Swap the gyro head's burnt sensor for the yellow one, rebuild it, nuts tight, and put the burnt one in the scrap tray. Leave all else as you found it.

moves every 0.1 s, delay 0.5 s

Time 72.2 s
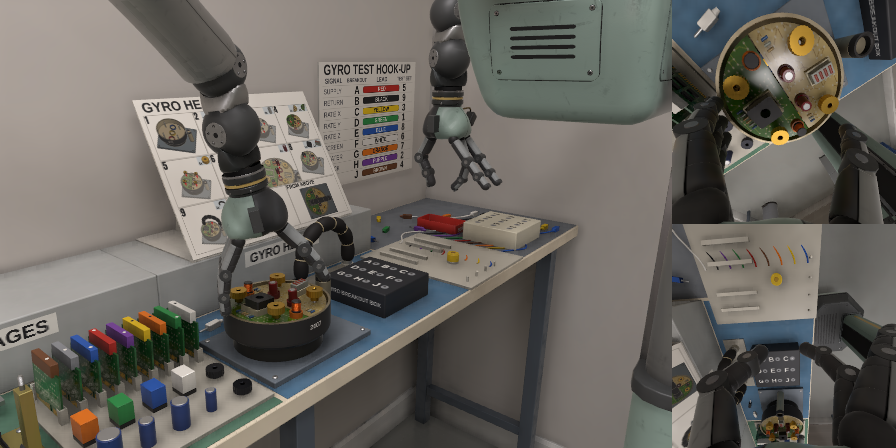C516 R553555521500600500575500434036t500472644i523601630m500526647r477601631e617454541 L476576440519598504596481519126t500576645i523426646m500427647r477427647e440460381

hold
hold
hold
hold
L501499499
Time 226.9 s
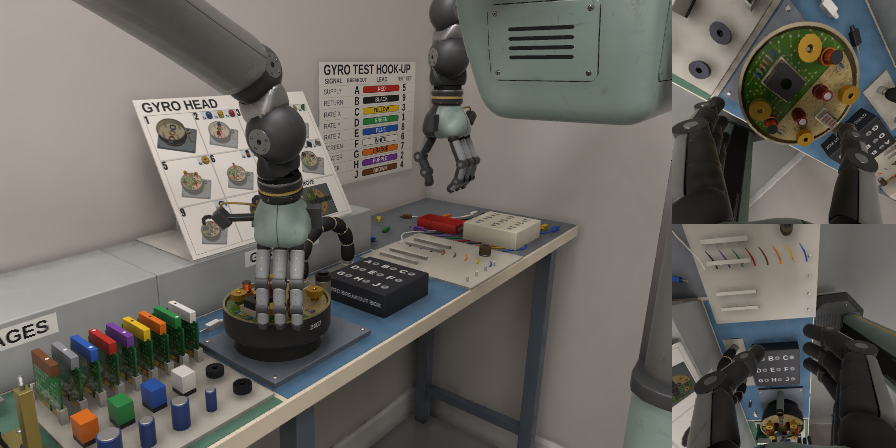C516 R553554520500600500575500434044t500468645i523530647m500530647r477530647e616453541 L486577440502598519511480597126t500575645i523426646m500426647r477426646e439471376

L459499504i500513506
L465499503i500505502m500509504
L483498485i500501500r500507503
L510499464i500499499m500502501r500509504
L534499467i500498499r500503501
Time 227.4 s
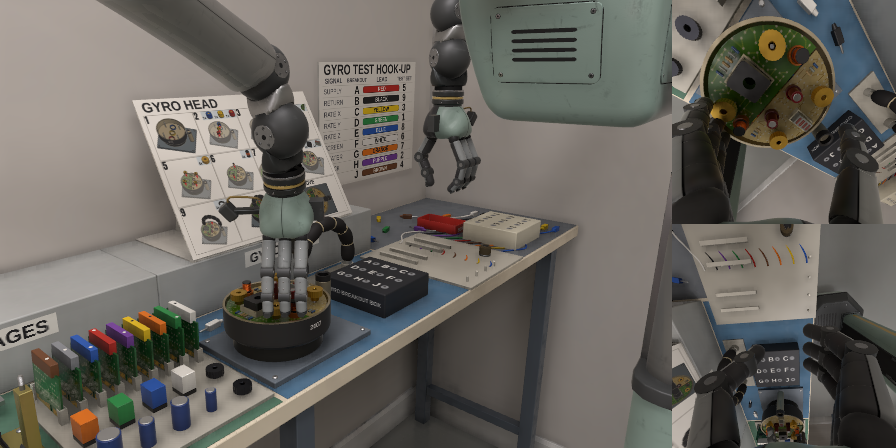C516 R553554521500600500575500434044t500468645i523530647m500530647r477530647e616453541 L482578449503598518509482598126t500575645i523420644m500420644r477426647e441471384

L547499486m500499500r500501500e503505518
L544500515r500499500e507505544
L530500535e511506550
L503500527e506501524
L478500509m500501500
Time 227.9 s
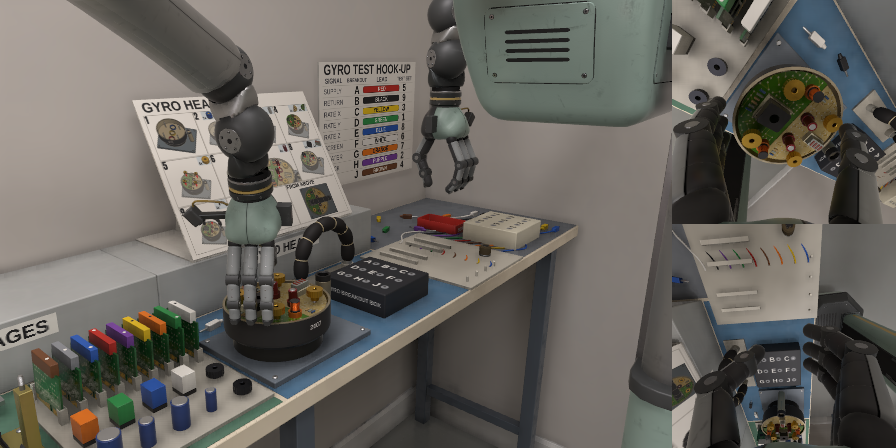C516 R552555521500600500575500434044t500468645i523530647m500530647r477530647e616453541 L475577441502598519510481598126t500576645i523427647m500427647r477426647e439470373

L463498501
L457497503i500511505
L459499504i500512506
L465499503i500504502m500509504
L484498485i500501500r500507503
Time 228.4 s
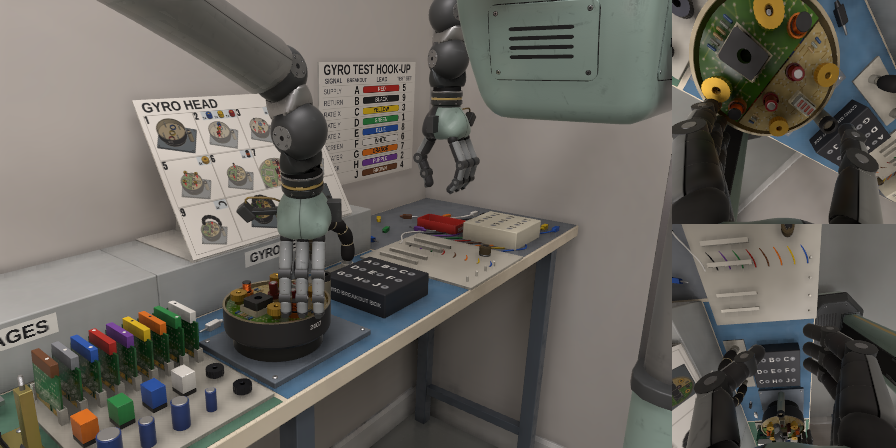C516 R553555522500600500575500434044t500468645i523530647m500530647r477530647e616453541 L490578449503598518510482598126t500575645i523421644m500425647r477426647e442472388

L510498465i500499499m500501501r500509503
L533498468r500503501e499500490
L547499486
L544500514i500499500r500499500
L530501534r500499500
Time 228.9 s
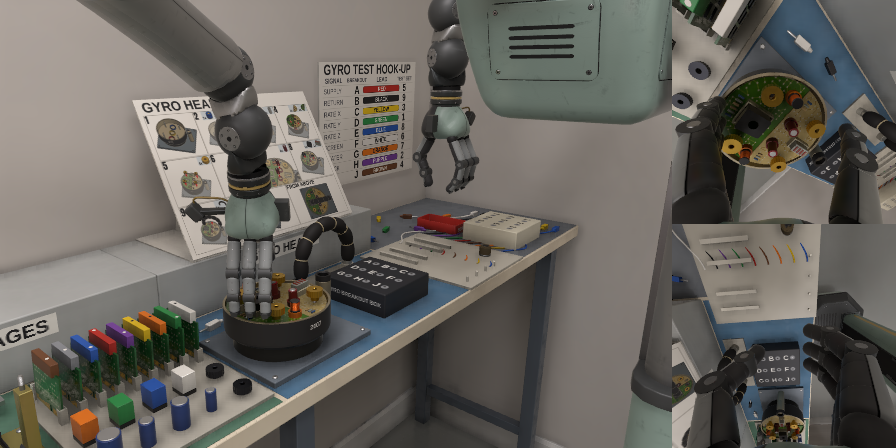C516 R552555521500600500575500434044t500468645i523530647m500530647r477530647e616453541 L472578450502598518510481598126t500576645i523427647m500425646r477420644e440470379

L503500528
L478499510
L463498501i500503501
L457498502i500511505
L459499504i500513506
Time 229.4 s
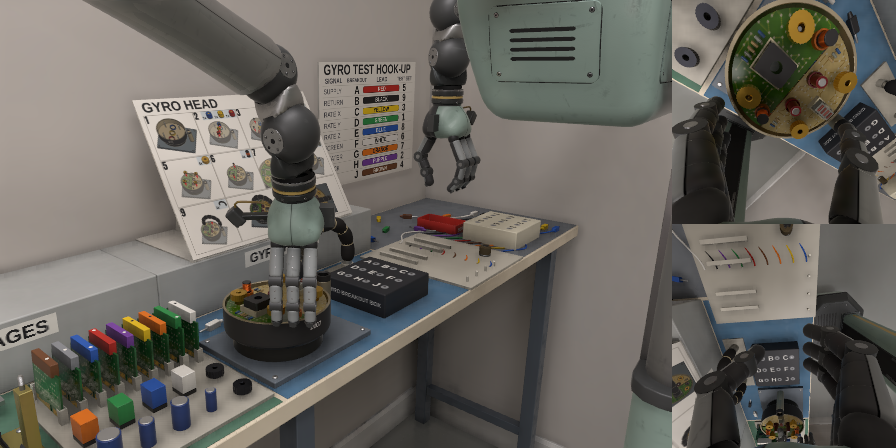C516 R553554520500600500575500434044t500468645i523530647m500530647r477530647e616453541 L489577444502598520511480597126t500575645i523426646m500426647r477426647e440471381

L465499503i500504502m500510504
L484498485m500505502r500507503e496495477
L509499464i500499499m500501500r500509503e496495472
L533499468i500499499r500503501
L547499487
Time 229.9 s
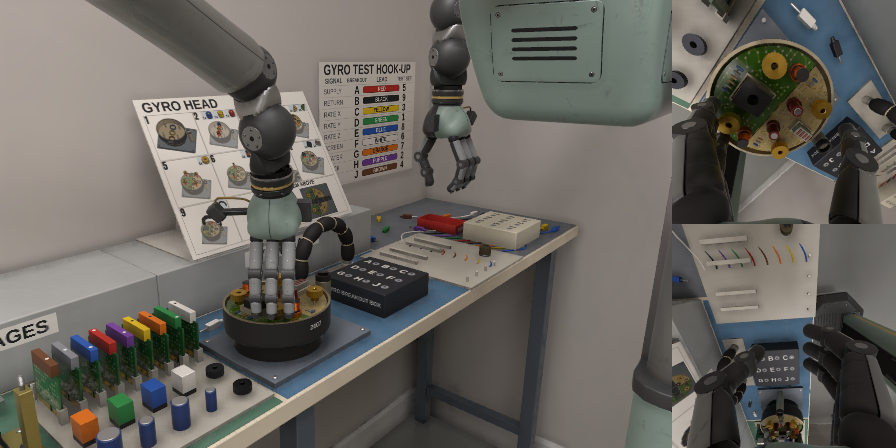C516 R553554520500600500575500434044t500468645i523530647m500530647r477530647e616453541 L478578449503598518509482598126t500575645i523425646m500419644r477424646e440471382

L545500514r500499500
L531500534
L503500528
L478499510
L463498501
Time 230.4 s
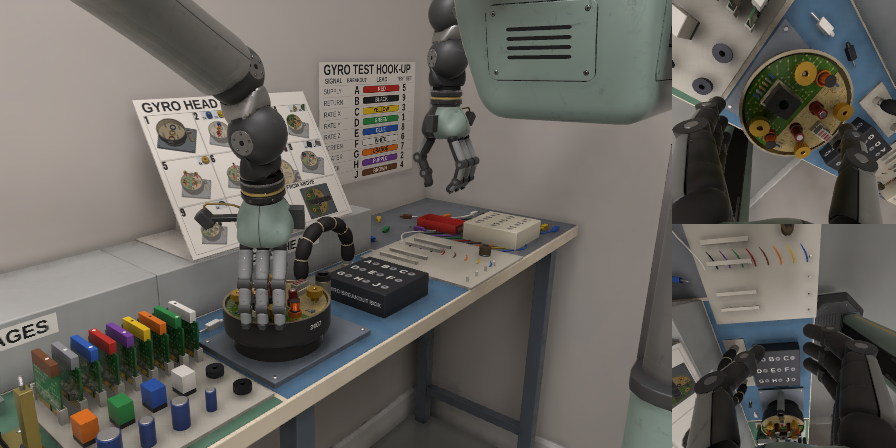C516 R553555521500600500575500434044t500468645i523530647m500530647r477530647e616453541 L480578439502598519511481598126t500575645i523427647m500426647r477427647e439470373

L456498502i500510505
L459499504i500513506
L466498503i500504502m500509504e497492487
L484498485e496492479
L506499465i500499500r500509504
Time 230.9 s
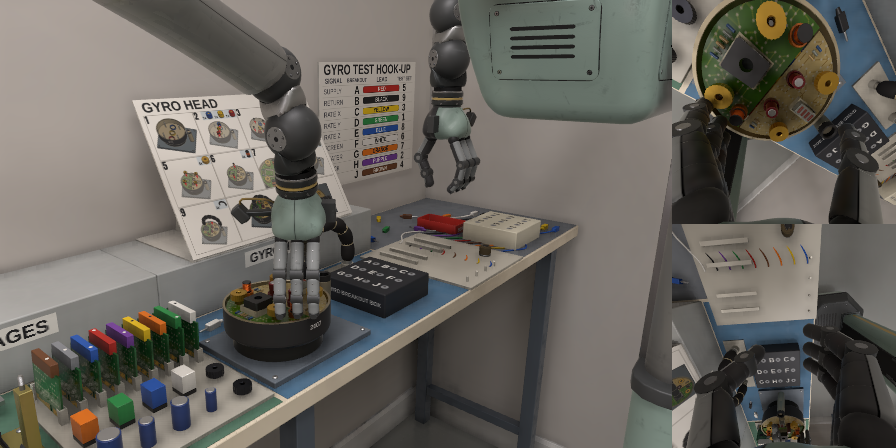C516 R553555522500600500575500434044t500468645i523530647m500530647r477530647e616453541 L488578449503598518509482598126t500575645i523417642m500426647r477426647e441472386

L511499469m500500501r500503501
Lm500499500r500501500
hold
Lr500499500
Lr500499500
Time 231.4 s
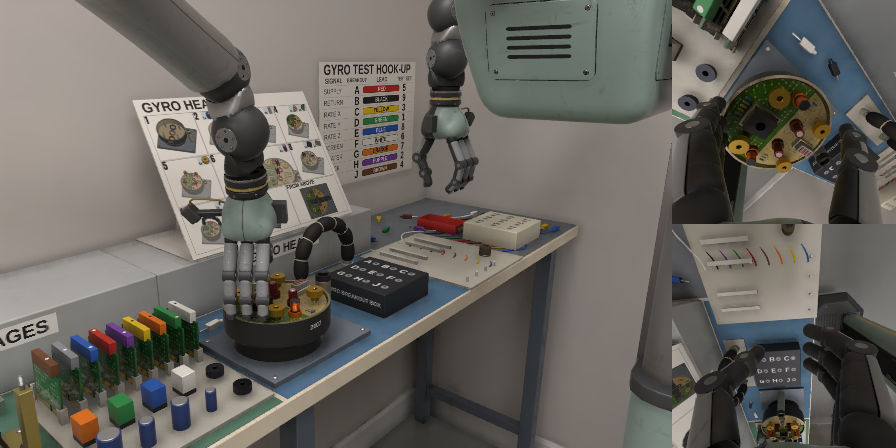C516 R552555521500600500575499434044t500468645i523530647m500530647r477530647e616453541 L472578445502598518510482598126t500576645i523427647m500426647r477425646e439469377

hold
L513499497m500501500
L535499495
L545500506
L539500527
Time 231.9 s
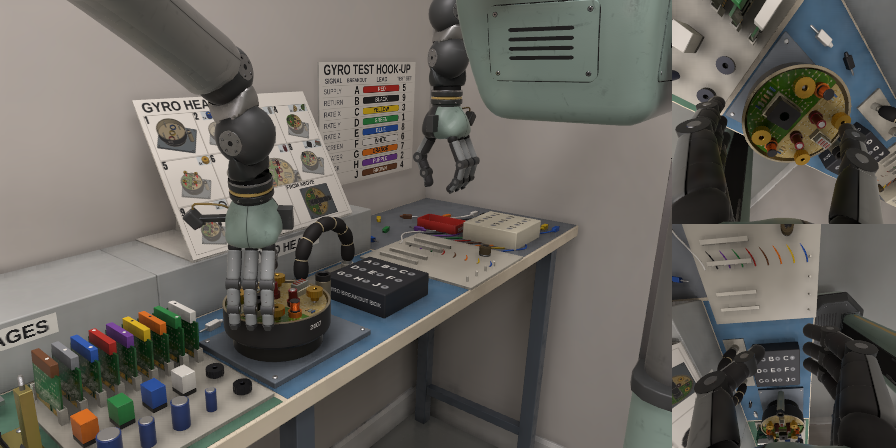C516 R553555521500600500575500434044t500468645i523530647m500530647r477530647e616453541 L474578440502598519511481598126t500575645i523426647m500426647r477427647e439469371

L518499532
L489499517
L470499504
L459498502i500506502e495492482
L461498504i500513505e496492485
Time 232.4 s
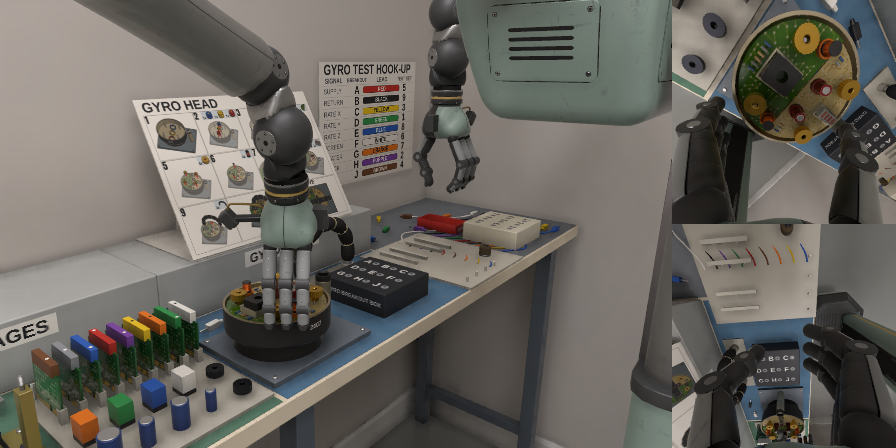C516 R553554521500600500575500434044t500468645i523530647m500530647r477530647e616453541 L488578442502598519511481597126t500575645i523426647m500427647r477426647e440472378

L460498506e497492487
L474499494i500501501m500508504
L497498472i500499500m500502501r500510504
L522500463i500498500r500505502
L543499476r500501500
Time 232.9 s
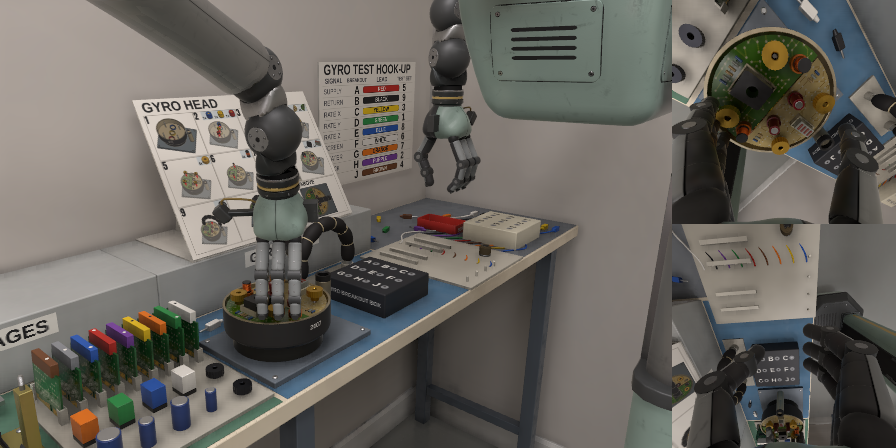C516 R553554520500600500575500434044t500468645i523530647m500530647r477530647e616453541 L479578449502598518509482598126t500575645i523424646m500418643r477426647e441471383

L548499501
L539499528e509505551
L517500534e509500542
L489500519
L470499504i500501500
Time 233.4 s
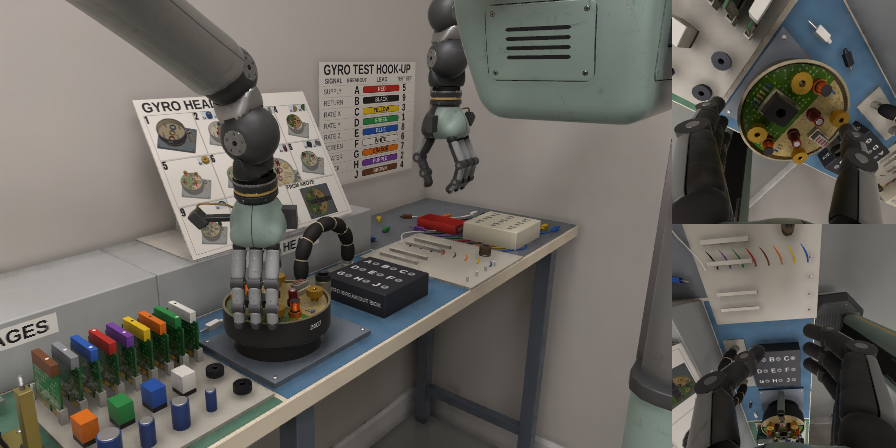C516 R553555521500600500575500434044t500468645i523530647m500530647r477530647e616453541 L478578440502598519511481598126t500576645i523426647m500426647r477427647e439470372

L459498501i500508503
L461498503i500514506
L460498506i500507503m500507503
L473499494i500501500m500508503
L496498473m500503501r500509504
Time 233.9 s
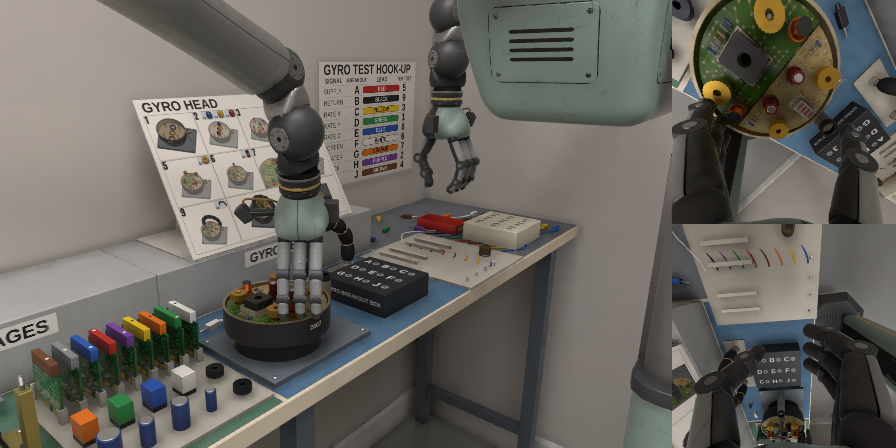C516 R553555522500600500575500434044t500468645i523530647m500530647r477530647e616453541 L488578449502598518510482598126t500575645i523416642m500426647r477426647e442472387

L523499464m500501500
L543499475i500499500m500499500r500501501e501504503
L547500500e505505532
L539500528e509505551
L517500534
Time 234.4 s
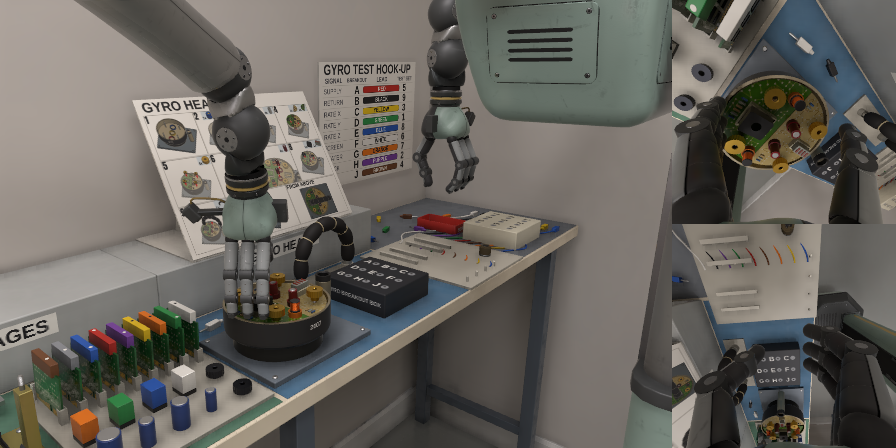C516 R552555521500600500575500434044t500468645i523530647m500530647r477530647e616453541 L471578447502598518510481598126t500576645i523427647m500427647r477424646e439470378

L488499518
L470498504
L458498501
L459498503i500513506
L454499506i500512505
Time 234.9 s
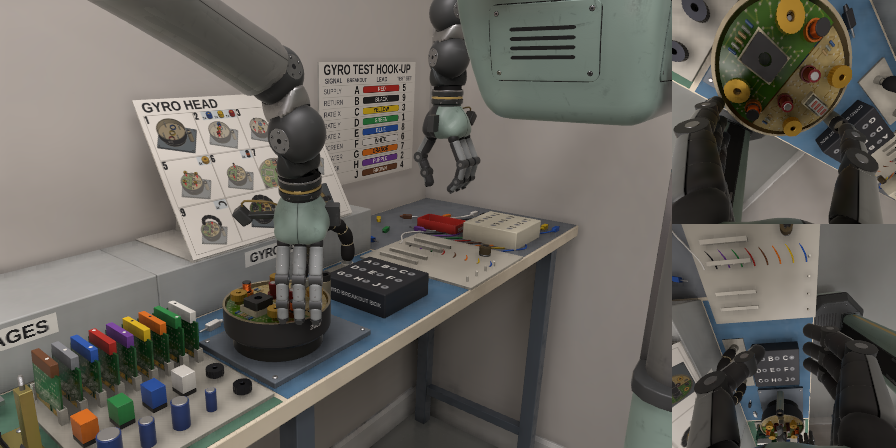C516 R553555521500600500575500434044t500468645i523530647m500530647r477530647e616453541 L491578447502598519511480597126t500575645i523426647m500426647r477426647e441472385

L471497498i500503501m500508503r500501500
L490492482i500499499m500503501r500509503
L507488474r500505502
L514482482r500501500
L514483495500493500500i500499500
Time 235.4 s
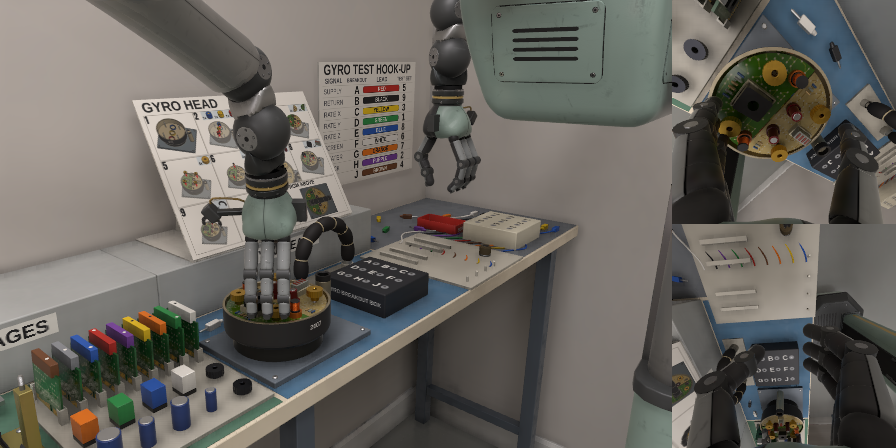C516 R553554520500600500575500434044t500468645i523530647m500530647r477530647e616453541 L476578449503598518509482598126t500575645i523426647m500422645r477421645e440471381

L512492506498480499500e503495521
L510499513496469499500
L510500516496462499500
L512500516497458500500
L513499516498457501500
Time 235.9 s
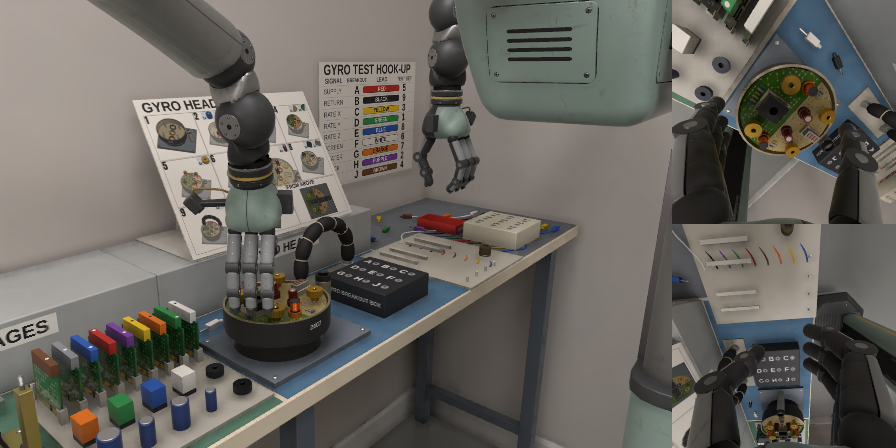C516 R553555521500600500575500434044t500468645i523530647m500530647r477530647e616453541 L473573443502598519511481598126t500575645i523427646m500426647r477427647e438467372

L513499515499457501500e514505540
L513500516501456502500e518494544
L511500515501460502500e519487542
L509499512501469502500e518488533
L505499506501480502500e512494520
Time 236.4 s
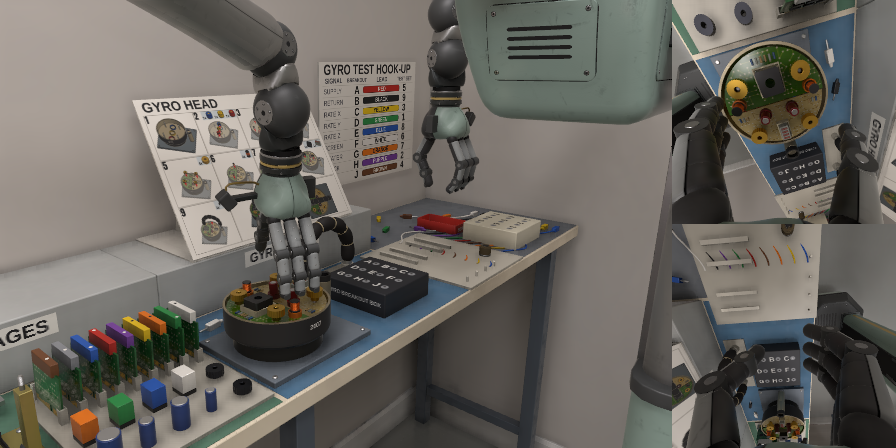C516 R553555521500600500575500434044t500468645i523530647m500530647r477530647e616453541 L479571449493599513454485587126t500575645i523426647m500426647r477426646e442468388

L502499501501491501500
hold
hold
hold
L498508500500501500500
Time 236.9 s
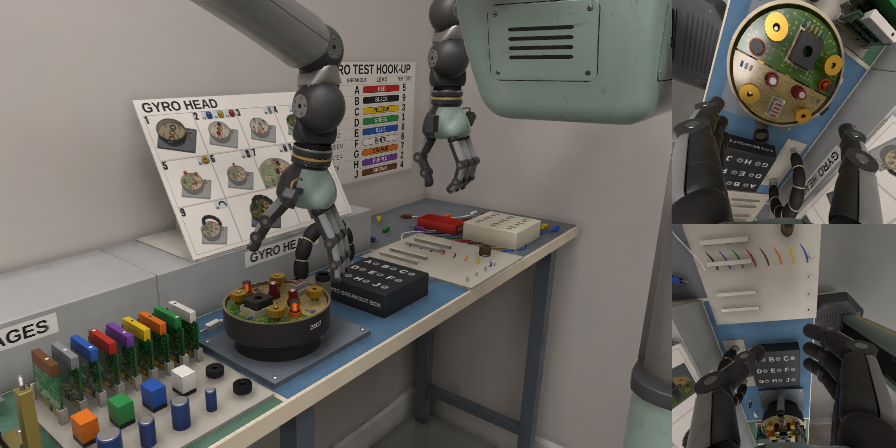C516 R553555521500600500575500434044t500468645i523530647m500530647r477530647e616453541 L485571458482598505407481530126t500575645i523426647m500426647r477426646e451465409

L495516502500502500500
L486514507
L478508508
L481503493
L488500475
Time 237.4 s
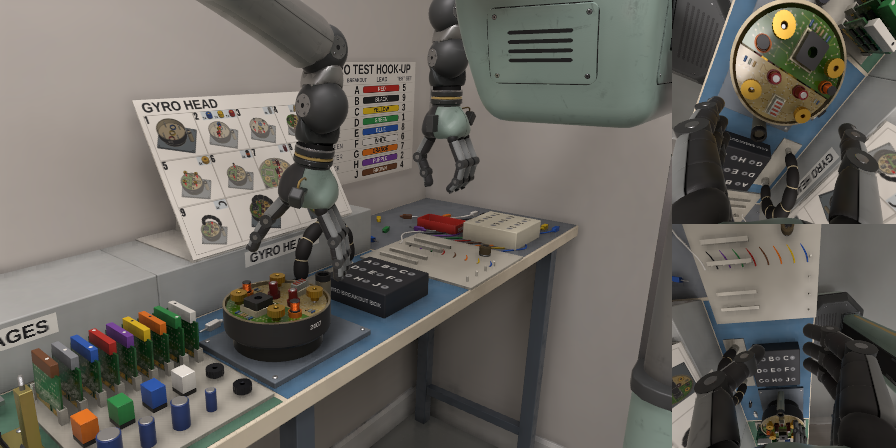C516 R553555521500600500575500434044t500468645i523530647m500530647r477530647e616453541 L485571459481598505405481526126t500575645i523426647m500426647r477426646e452465411

L488499464i500507503
L487499463i500513506e487493474
L486500461i500512505
L491500467i500503501m500512506
L513502480i500499499r500510505
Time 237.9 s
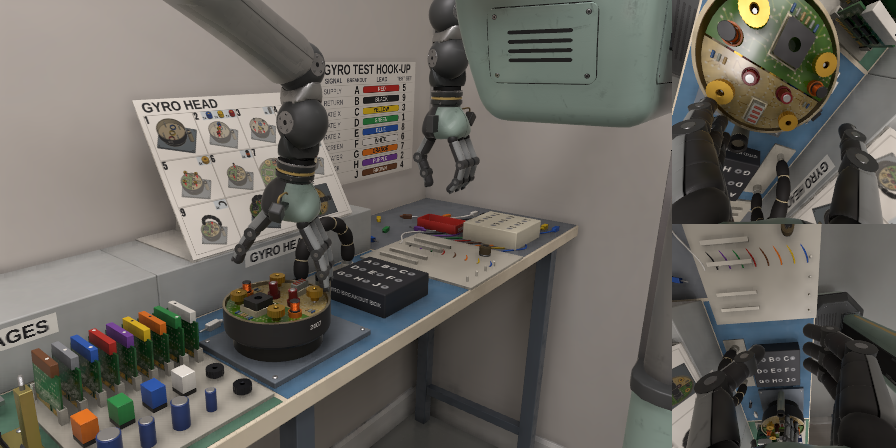C516 R553555521500600500575500434044t500468645i523530647m500530647r477530647e616453541 L478577460482598505405482526126t500575645i523417643m500426647r477426646e450468409

L537501502i500497499m500502501r500510505
L538499526m500500499r500503501
L521498543m500499499
L494499544r500499500
L472500531e503496505
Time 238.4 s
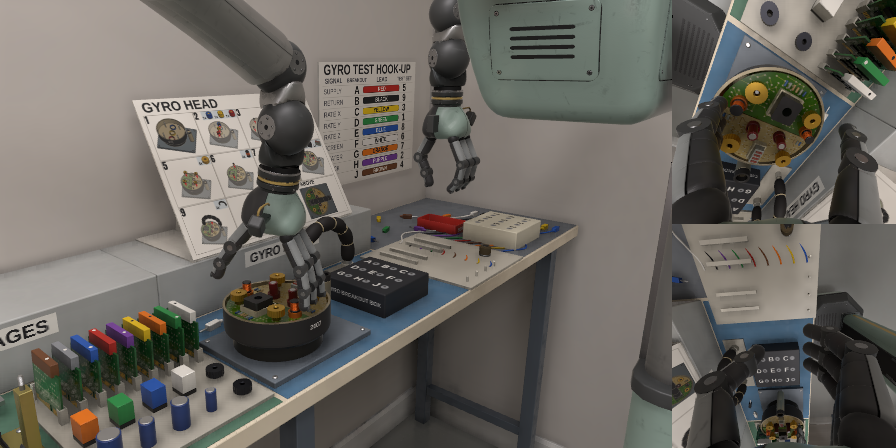C516 R553555521500600500575500434044t500468645i523530647m500530647r477530647e616453541 L474577442482598505405481526126t500576645i523429648m500426647r477422644e444466394

L472500503r500499500
L484499478
L488499464i500506502
L488499463i500514506
L487500461i500513505
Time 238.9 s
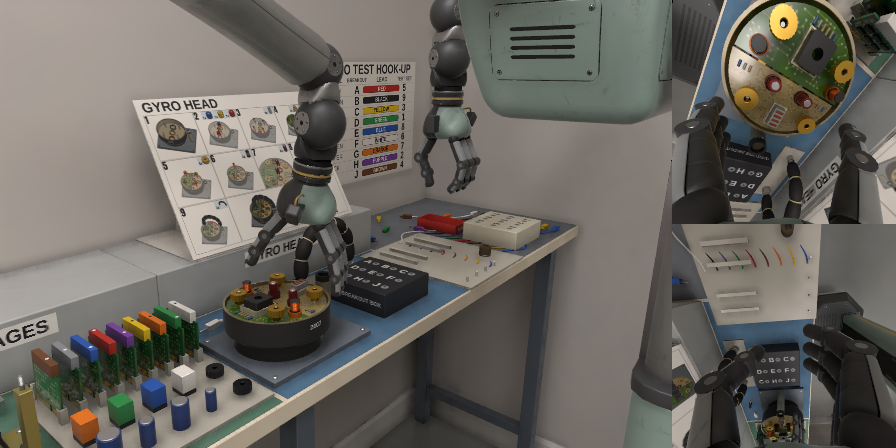C516 R553555522500600500575500434044t500468645i523530647m500530647r477530647e616453541 L483577460481598505406481527126t500575645i523426647m500427647r477426647e451469410

L491500467i500503501m500513506
L512501479i500499500m500507503r500511505
L536501500m500502501r500512505e514503531
L538499526m500499500r500504502
L521498543r500501500
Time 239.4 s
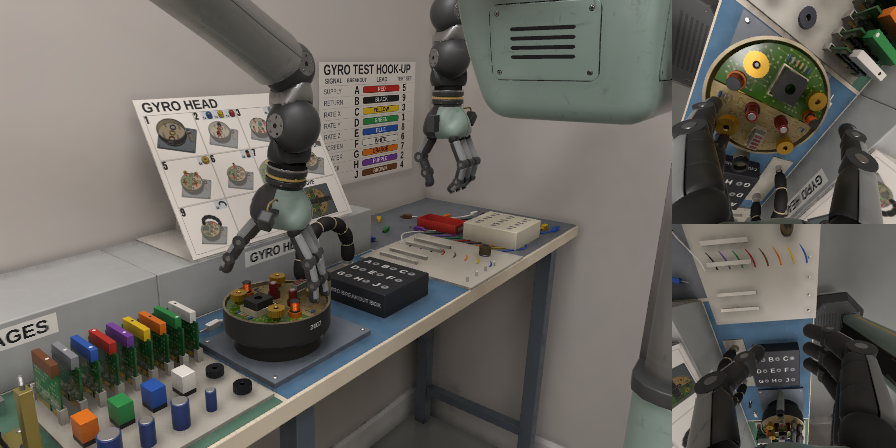C516 R553555521500600500575500434044t500468645i523530647m500530647r477530647e616453541 L476577449483598506405482526126t500575645i523426646m500418643r477421644e446467400

L494499543r500498500
L472500531r500499499
L473500503
L484499478
L488499464r500499500
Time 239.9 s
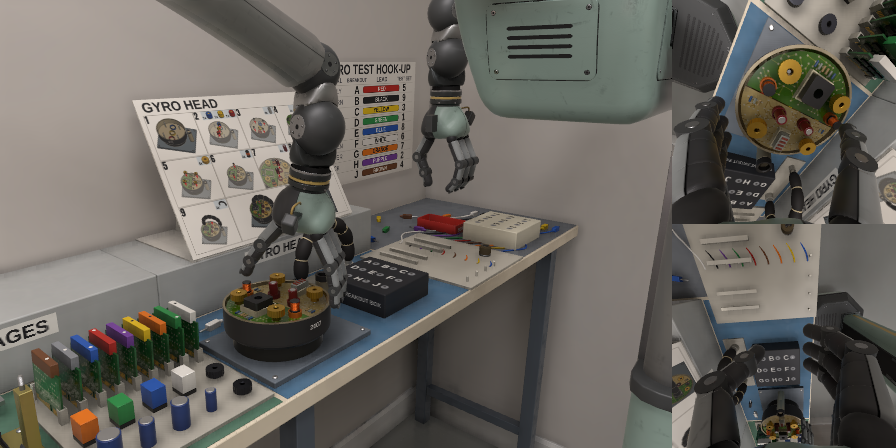C516 R553555521500600500575500434044t500468645i523530647m500530647r477530647e616453541 L485577450482598505406481527126t500575645i523426647m500426647r477427647e448468405

L488499462i500514506e486494473
L486501461i500513505
L491500467i500503501m500513505
L512501479i500499500r500511505
L536501500m500502500r500512505
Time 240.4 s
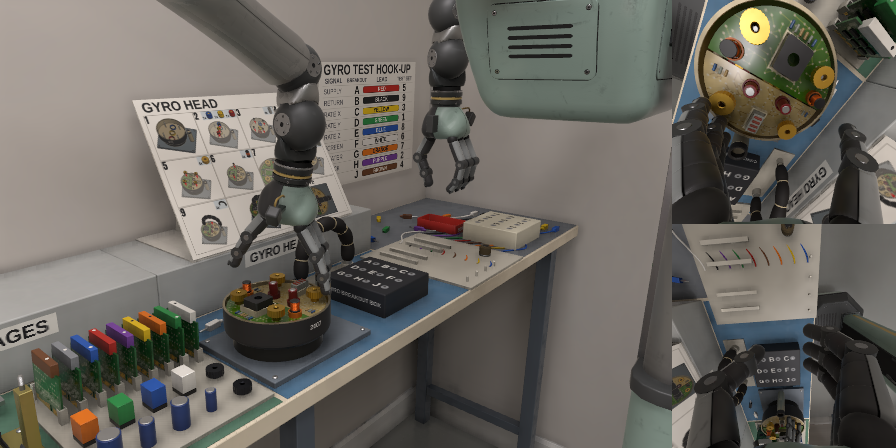C516 R553555521500600500575500434044t500468645i523530647m500530647r477530647e616453541 L477577456482598505405482526126t500575645i523415642m500425646r477427646e449468406

L538499525m500498500r500504502
L521498543i500499500r500501500
L494499543m500499500r500499500e512499522
L472500531r500499499e503495505
L472500503
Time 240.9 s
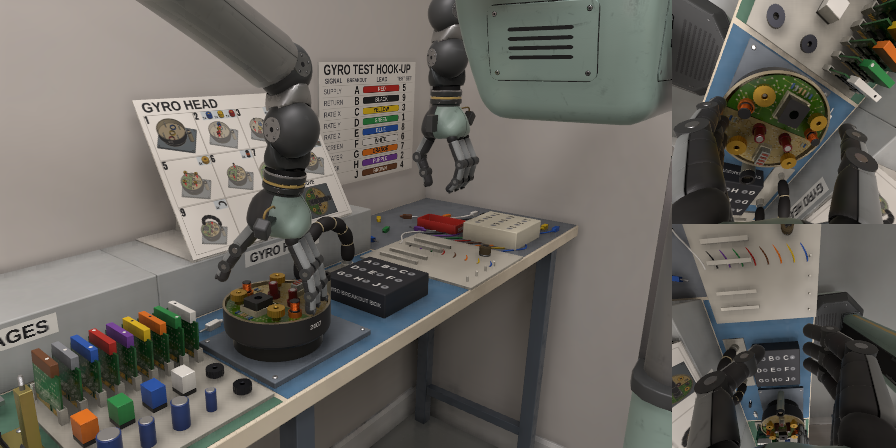C516 R552554520500600500575500434044t500468645i523530647m500530647r477530647e616453541 L478577443482598506405481527126t500576645i523427647m500428647r477425646e444467395

L484500477
L489500463i500506502
L488499462i500514506
L486501460i500513505
L491500467i500503502m500512506
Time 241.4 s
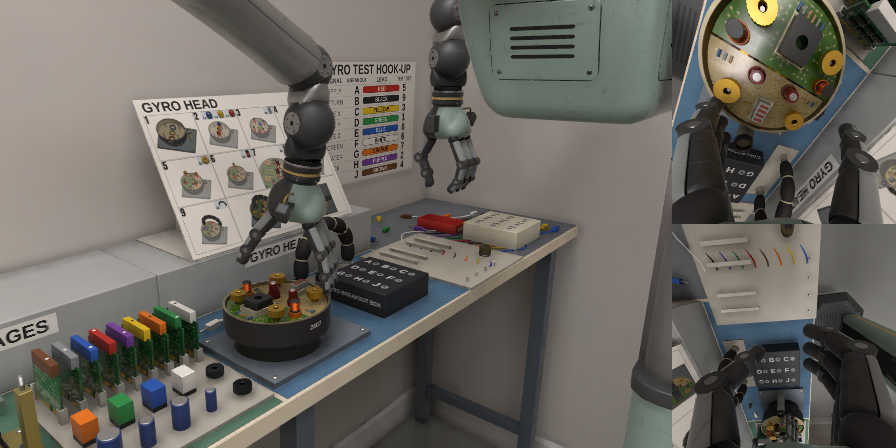C516 R553555521500600500575500434044t500468645i523530647m500530647r477530647e616453541 L479577462482598505406481527126t500575645i523424646m500426647r477427647e451468411

L512501479i500499500m500507503r500511505
L536501500m500502501r500511505e514504531
L538499525r500503502
L521498543m500499499
L494499543r500499500
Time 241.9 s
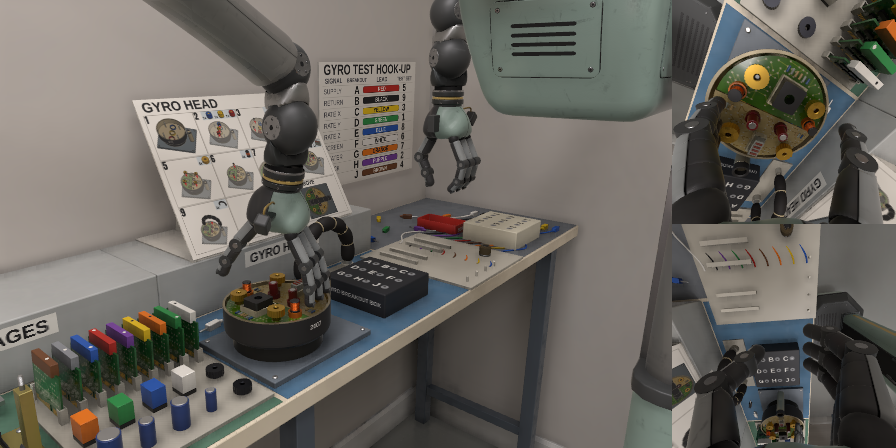C516 R553555521500600500575500434044t500468645i523530647m500530647r477530647e616452541 L475577446483598505405482526126t500575645i523428647m500423645r477416641e445467397

L472500531
L472500503
L484499477
L489499463e486494476
L488499463i500514506
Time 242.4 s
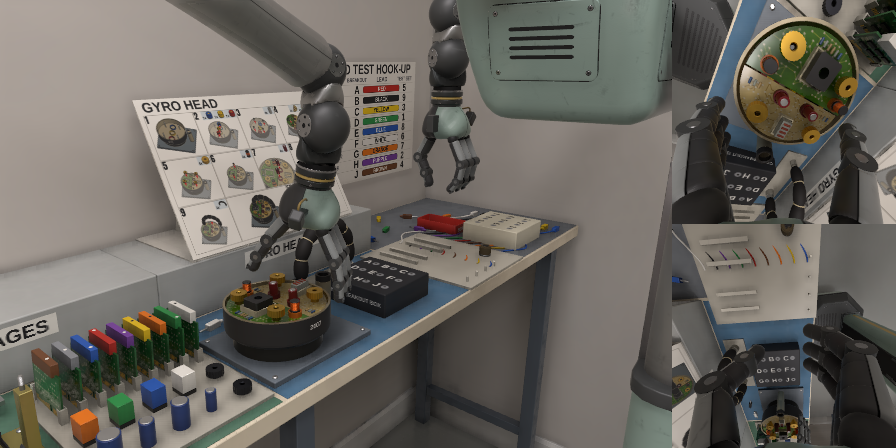C516 R553555521500600500575500434044t500468645i523530647m500530647r477530647e616453541 L486577456481598505406481527126t500575645i523426647m500427647r477426647e451469409

L486501461i500513505
L491501466i500503501m500513506
L512502478i500499500r500511505
L535501497m500502501r500512505
L531499503m500499500r500503501
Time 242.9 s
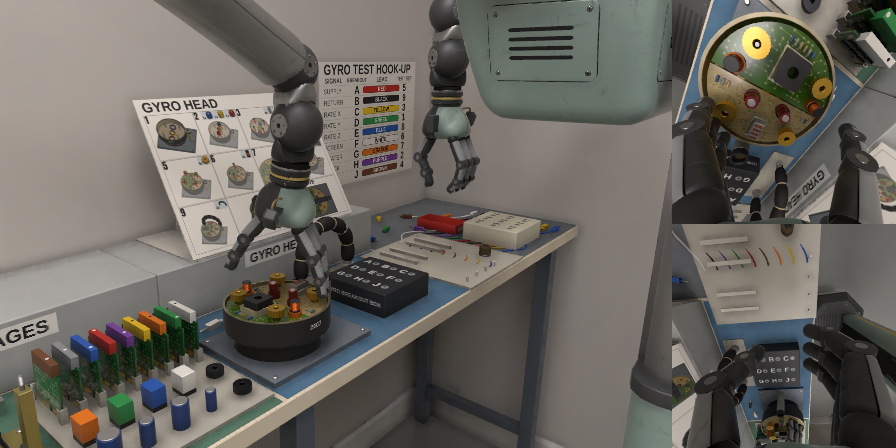C516 R553555521500600500575500434044t500468645i523530647m500530647r477530647e616453541 L477577453482598506405482526126t500575645i523422645m500416642r477426647e448467404

hold
L503499499r500498499
hold
L500500501
L506500521
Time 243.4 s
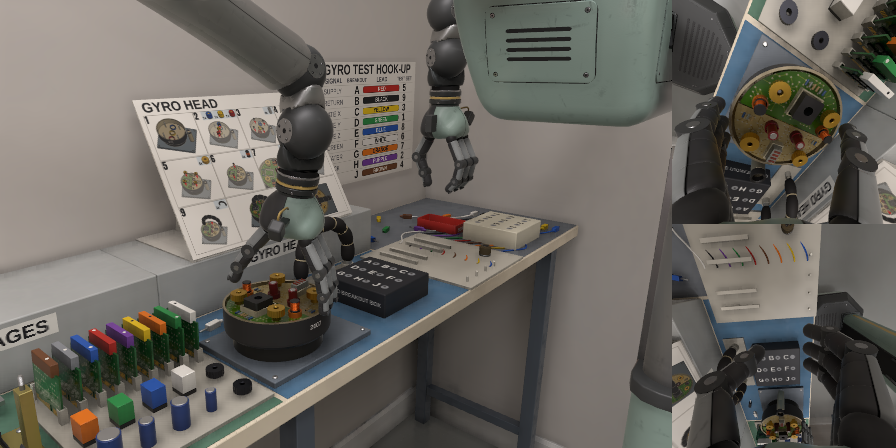C516 R552555521500600500575500434044t500468645i523530647m500530647r477530647e616453541 L482578443482598506406481527126t500576645i523426647m500427647r477427647e445468399

L509499540
L492499543e512498521
L473499532e503494505
L474499504
L484499478
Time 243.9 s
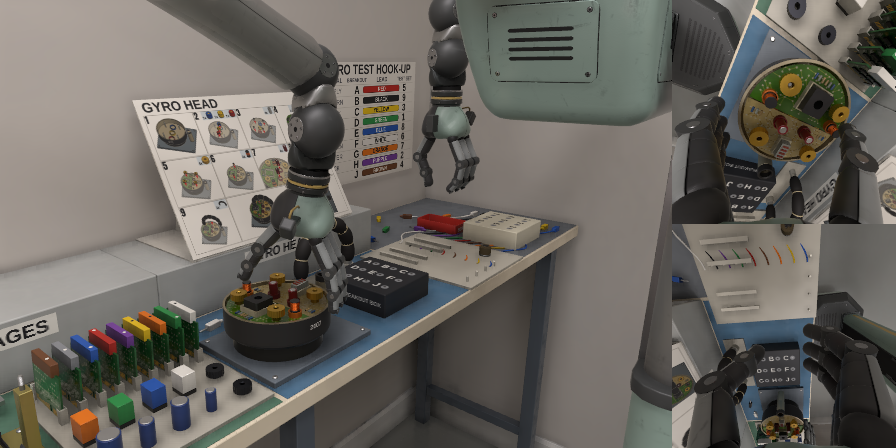C516 R553555521500600500575500434044t500468645i523530647m500530647r477530647e616453541 L484578445482598505406481527126t500575645i523426647m500426647r477426646e447469402

L488500463
L487499462i500513506
L486501461i500512505
L491500467i500503501m500513506
L512501479i500499500m500507503r500512506
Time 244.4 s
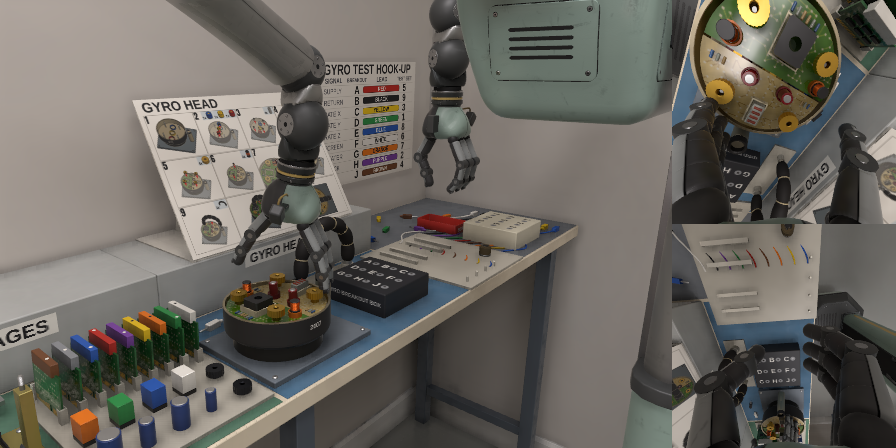C516 R553555522500600500575500434044t500468645i523530647m500530647r477530647e616453541 L478578460482598505405482526126t500575645i523417643m500426647r477426646e450468409

L536501500i500498499m500502500r500512505e513505530
L538500526r500504501e521503546
L522498543m500498499r500499500e522503541
L494498544e512501521
L472500531m500499500r500499500e502500503
